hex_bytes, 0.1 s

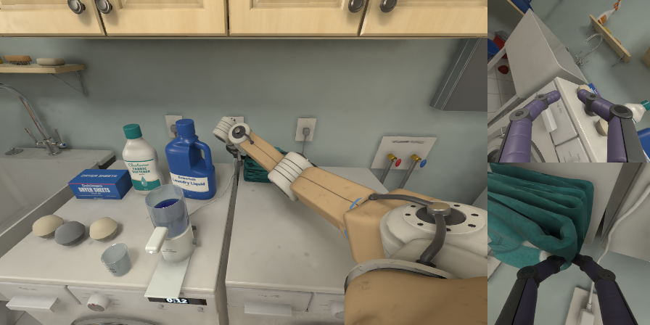R 13 415 720, 29 75 59, -95 29 10, 0, tips 0 -9 147, 0 7 148. L -535 422 88, -59 8 80, 43 -81 39, 24, tips 0 21 146, 0 -20 146. Base. Head -45 31. Camera 499, 0 52 85, 100 0 0

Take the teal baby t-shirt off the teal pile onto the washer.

7C17BE7A7800800800FFF800800800800800800800800800800800800CE8800800800800800800800800800800800
